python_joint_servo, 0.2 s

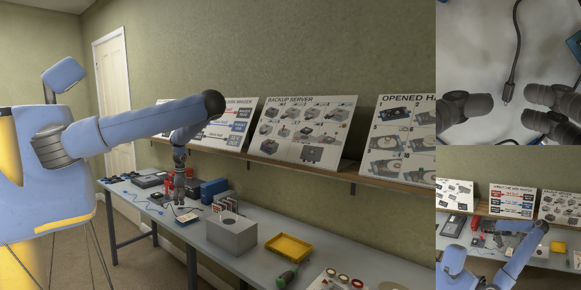R joints 106 17 -118 118 -62 4 -51, 600 20 45, -2 2 -100, -51 -86 -1, 29, tips 0 -27 159, 15 25 160, -15 25 160. Torso joints 621. Base. Camera 142 -1267 621, 47 86 -18, 87 -48 -3
arm.servo_j([1.842, 0.300, -2.055, 2.057, -1.077, 0.067, -0.895])
arm.gripper.move(0.029)
arm.move_thumb(0.000, -0.027, 0.159)
arm.move_index(0.015, 0.025, 0.160)
arm.move_middle(-0.015, 0.025, 0.160)
torso.move(0.621)
base.move(0.000, 0.000, 0.000)

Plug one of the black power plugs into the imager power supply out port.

arm.servo_j([1.814, 0.294, -2.068, 2.046, -1.068, 0.038, -0.903])
arm.move_thumb(0.000, -0.026, 0.159)
base.move(0.000, 0.000, -0.001)
